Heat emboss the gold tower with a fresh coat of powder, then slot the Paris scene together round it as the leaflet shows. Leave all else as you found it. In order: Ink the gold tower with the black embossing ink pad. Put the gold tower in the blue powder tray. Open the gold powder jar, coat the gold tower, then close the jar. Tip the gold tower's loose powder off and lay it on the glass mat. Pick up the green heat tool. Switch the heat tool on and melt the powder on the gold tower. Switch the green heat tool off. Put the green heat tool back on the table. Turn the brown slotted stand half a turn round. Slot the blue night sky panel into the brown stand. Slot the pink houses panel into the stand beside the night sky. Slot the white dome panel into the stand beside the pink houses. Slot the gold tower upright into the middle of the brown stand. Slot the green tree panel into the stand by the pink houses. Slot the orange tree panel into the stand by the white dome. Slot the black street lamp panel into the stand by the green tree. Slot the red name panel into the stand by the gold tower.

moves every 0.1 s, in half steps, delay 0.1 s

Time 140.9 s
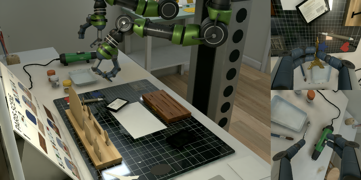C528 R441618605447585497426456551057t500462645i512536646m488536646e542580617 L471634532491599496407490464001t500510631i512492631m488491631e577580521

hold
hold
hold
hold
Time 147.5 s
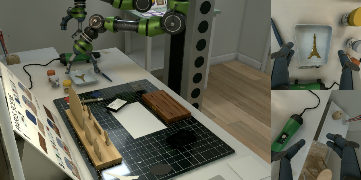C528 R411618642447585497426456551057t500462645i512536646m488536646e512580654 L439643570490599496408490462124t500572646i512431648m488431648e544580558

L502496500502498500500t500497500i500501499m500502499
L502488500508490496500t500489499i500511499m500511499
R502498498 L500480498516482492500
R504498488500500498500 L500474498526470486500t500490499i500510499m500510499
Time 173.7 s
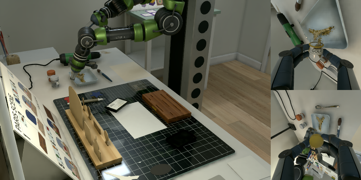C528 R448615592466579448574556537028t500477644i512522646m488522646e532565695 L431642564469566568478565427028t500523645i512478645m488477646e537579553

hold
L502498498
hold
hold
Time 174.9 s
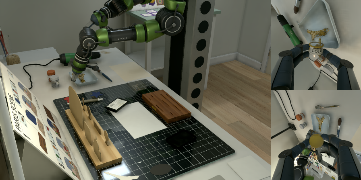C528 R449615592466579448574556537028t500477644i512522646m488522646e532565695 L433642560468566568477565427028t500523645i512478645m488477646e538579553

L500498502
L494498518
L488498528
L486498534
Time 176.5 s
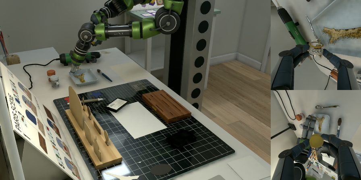C528 R448615592466579448574556537028t500477644i512522646m488522646e532565695 L428641583467565568476564427028t500523645i512478645m488477646e536579556

L498500478
L492500462500500502500
Rt500527489i500477490m500479491 L480498462
L466498470
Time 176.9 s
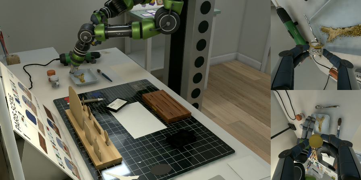C528 R449615592466578448574556537028t500476645i512521645m488520646e532565695 L427641580466565568475564427028t500523645i512478645m488477646e536579556

L458496490
L458498506
L466498514
L480498510498500502500
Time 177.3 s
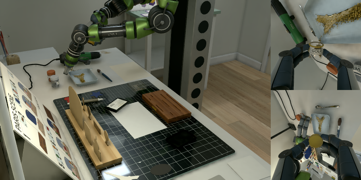C528 R448615592466579448574556537028t500476645i512521645m488520645e532565695 L420641578466565568475564427028t500523645i512478645m488477646e529577555

L504498498
L522498486
L536498476500500502500
L540498470
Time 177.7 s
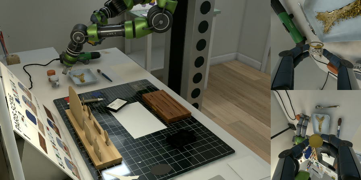C528 R448615592466578448574556537028t500476645i512521645m488520645e532565695 L420641577466565568474563427028t500523645i512478645m488477646e528577555

L542498464
L542500460500500502500
L538498458
L532498460
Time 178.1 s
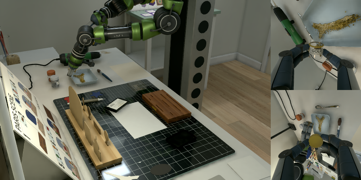C528 R449615592466579448574556537028t500476645i512521645m488520645e532565695 L427641571465565568474563427028t500523645i512478645m488477646e535579555

Ri500478491m500480492 L526498462
L522500462500500502500
L520500466
L518500468
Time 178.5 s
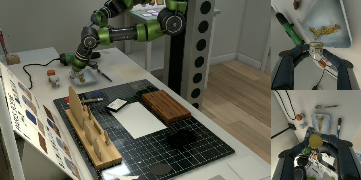C528 R449615592466578448574556537028t500476645i512521645m488520645e532565695 L432641564464564568473563427028t500523645i512478645m488477646e540579554

L514498472500500502500
L512498474
L510498480
L508498488
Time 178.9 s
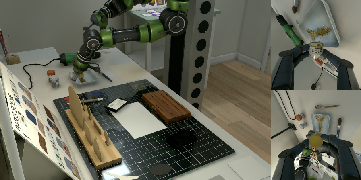C528 R449615592466578448574556537028t500476645i512521645m488520645e532565695 L434641560464564568473562427028t500523645i512478645m488477646e542580554

L502500502500500502500
L496500518
L490500528
L486498534
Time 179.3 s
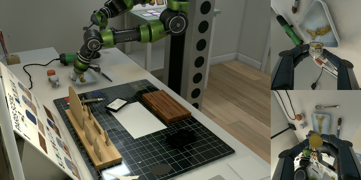C528 R449615592466579448574556537028t500476645i512521645m488520645e532565695 L434641560463563568472562427028t500523645i512478645m488477646e542580554

L484498534500500502500
L484498536
L486498538
L488498542
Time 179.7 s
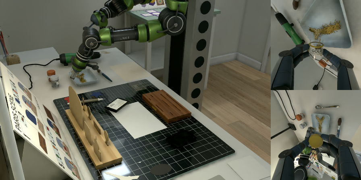C528 R448615592466579448574556537028t500476645i512521645m488520645e532565695 L431641566463563568472562427028t500523645i512478645m488477646e541580554

L490498550500500502500
L492498552
L496498538
L500498520
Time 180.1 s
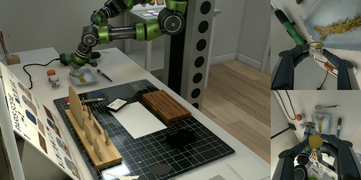C528 R449615592466579448574556537028t500476645i512521645m488520645e532565695 L429641574462563568471562427028t500523644i512478645m488477646e540579555

hold
Rt500528488
hold
hold
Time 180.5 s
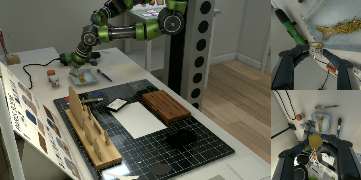C528 R449615592466579448574556537028t500476645i512521645m488520645e532565695 L428641576462563568471562427028t500523644i512478645m488477646e539579555

L502500518
L502500534500500502500
L504498546
L504498542
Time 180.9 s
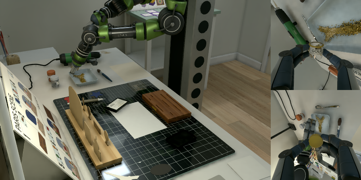C528 R448615592466579448574556537028t500476645i512521645m488520645e532565695 L428641579462563568471562427028t500523644i512478645m488477646e540579556

L502498524500500502500
L500498502
L496498478500500502500
L492498464
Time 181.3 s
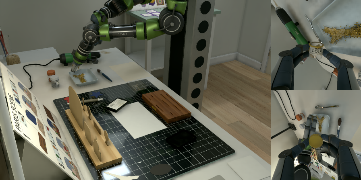C528 R449615592466578448574556537028t500476645i512521645m488520645e532565695 L428641583461563568471561427028t500523644i512478645m488477646e540580556

L480498462500500502500
L468498472
Ri500479492m500481493 L458498490500500502500
L458498506
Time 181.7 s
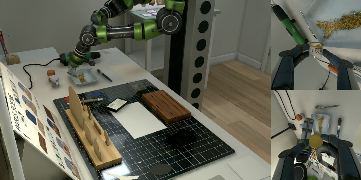C528 R449615592466578448574556537028t500476645i512521645m488520645e532565695 L425641577461562568470561427028t500523644i512478645m488477646e537579555

L468500512
L482498510498500502500
L502498498
L520496486500500504500
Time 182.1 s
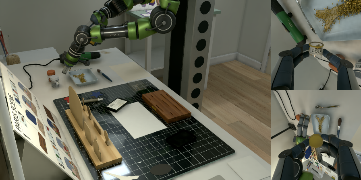C528 R448615592466579448574556537028t500476645i512521646m488521646e532565695 L419641579461562568469560426028t500523644i512478645m488477646e531578556

L536498476
L542498470
L544500464
L542498460500500502500
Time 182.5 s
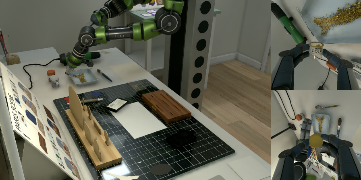C528 R449615592466578448574556537028t500476645i512521646m488521646e532565695 L424641575460562568469560426028t500523644i512478645m488477646e536579555

L536500458
L532498460500500502500
L526498462500500502500
L522500464
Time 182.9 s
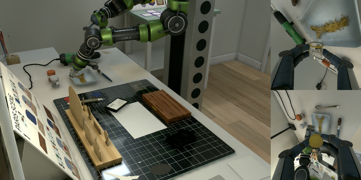C528 R449615592466578448574556537028t500476645i512521646m488521646e532565695 L430640568459561568468560427028t500523644i512478645m488477646e542580555

L518500466500500502500
L516498468500500504500
L516498472
L514500476
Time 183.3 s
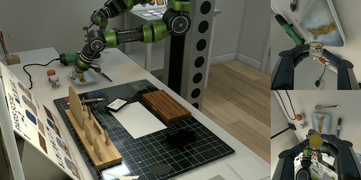C528 R449615592466579448574556537028t500476645i512521646m488521646e532565695 L434640562458561568467559426028t500523644i512478645m488477646e545580555

L506500484500500490500
L498500490500500478500
L490498496502500464500
L486496498504500452500
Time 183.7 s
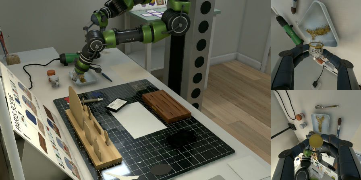C528 R449615592466578448574556537028t500476645i512521646m488521646e532565695 L435641559462563568471562427028t500523644i512478645m488477646e544580554

L482490498505500444500
L482484500505500440500
L486482500507498440500
L492482502513492444500
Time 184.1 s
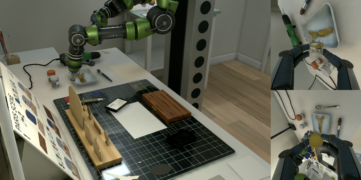C528 R448615592466579448574556537028t500476645i512521646m488521646e532565695 L432640559484570570493570429028t500523644i512478645m488477646e528577551

L506486506520482454500
L518488510530470466500
L530492514536458476500
L534494514540450482500
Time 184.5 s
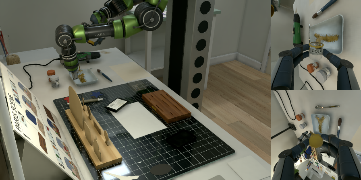C528 R448615592466579448574556537028t500476645i512521646m488521646e532565695 L433637560492562578521577440028t500523644i512478645m488477646e516573548

L538496518542448484500
L538498518544448484500
L538498520544448484500
L538498520544446484500
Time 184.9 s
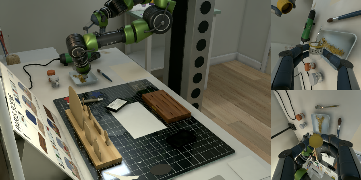C528 R449615592466578448574556537028t500476645i512521646m488521646e532565695 L438636564472543586543586471028t500523644i512478645m488477646e525576547

L538496520542446484500
L540496520542446484500
L540496522542446486500
L540496522544446486500
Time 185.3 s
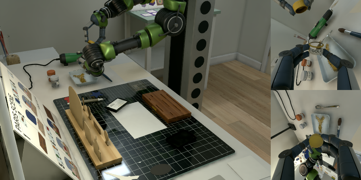C528 R449615592466579448574556537028t500476645i512521646m488521646e532565695 L444635567447526581554583509028t500523644i512478645m488477646e538579550

L538496524544446486500
L538496522542448486500
L534496520536454486500
L528496516530462488500
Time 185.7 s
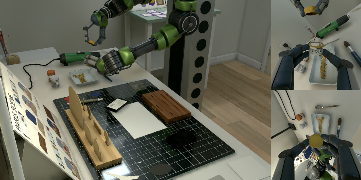C528 R449615592466578448574556537028t500476645i512521646m488521646e532565695 L450635571425513565552572546028t500523644i512478645m488477646e553580556

L518498510520474494500
hold
hold
hold
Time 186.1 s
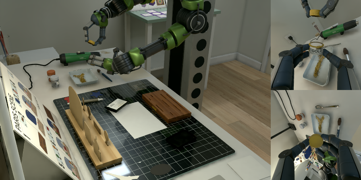C528 R449615592466578448574556537028t500476645i512521646m488521646e532565695 L452634572417509555547564561028t500523644i512478645m488477646e562580560

hold
hold
hold
Rt500528487i500479492
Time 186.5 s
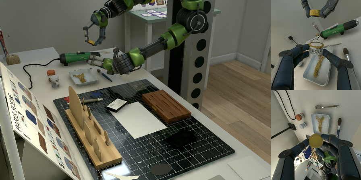C528 R449615592466578448574556537028t500476645i512521646m488521646e532565695 L452634572417509555547564561028t500523644i512478645m488477646e562580560

hold
hold
hold
hold
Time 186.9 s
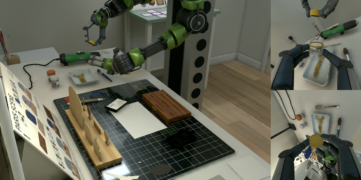C528 R449615592466578448574556537028t500477644i512522646m488522646e532565695 L452634572417509555547564561028t500523644i512478645m488477646e562580560

R512508486500496498500t500526489m500479492
R522518470500494494500
R530526458498496486500
R530528456496502480500
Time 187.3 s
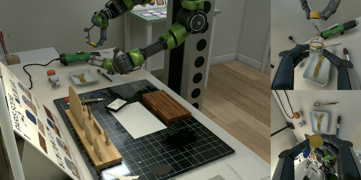C528 R451616589469579447574555538028t500477644i512522646m488522646e530566695 L452634572417509555547564561028t500523644i512478645m488477646e562580560

R524528462496506478500
R516524466496508480500
R508522474496506486500
R504518480498504492500
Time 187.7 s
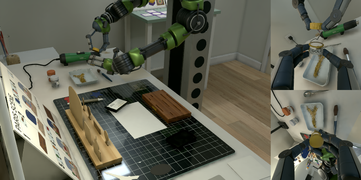C528 R455621583477581446582546534028t500477644i512522646m488522646e523568694 L452634572417509555547564561028t500523644i512478645m488477646e562580560

R502514490
R500506496500500498500
hold
hold
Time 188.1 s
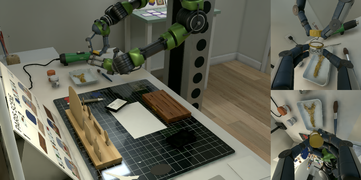C528 R455624581479581446583544533028t500477644i512522646m488522646e520570692 L452634572417509555547564561028t500523644i512478645m488477646e562580560

hold
R500502496
R498504492
hold
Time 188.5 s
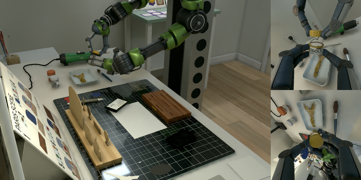C528 R455624580479581446583544533028t500477644i512522646m488522646e521570692 L452634572417509555547564561028t500523644i512478645m488477646e562580560

hold
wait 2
R500504498
R498508494
R498512492
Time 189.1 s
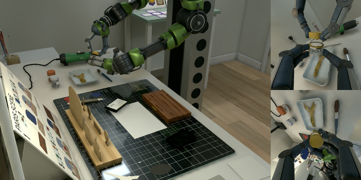C528 R454624580479581446583544533028t500477644i512522646m488522646e520571691 L452634572417509555547564561028t500523644i512478645m488477646e562580560

R496510490
R498508494
hold
hold
